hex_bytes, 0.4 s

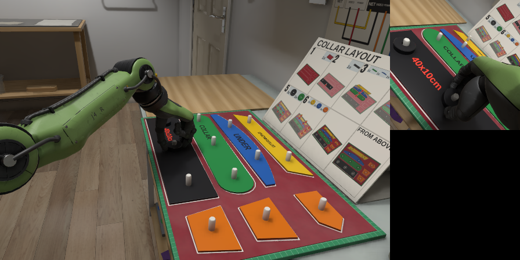R -40 365 639, 0 100 -1, 83 0 56, 35, tips 15 20 124, 24 70 125, 6 70 126, -10 43 56. Base. Camera 397, 2 45 89, 100 -3 0

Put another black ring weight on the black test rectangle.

7FD80280980080080081B7FD79580280287E80080087E8028007F381A800800800
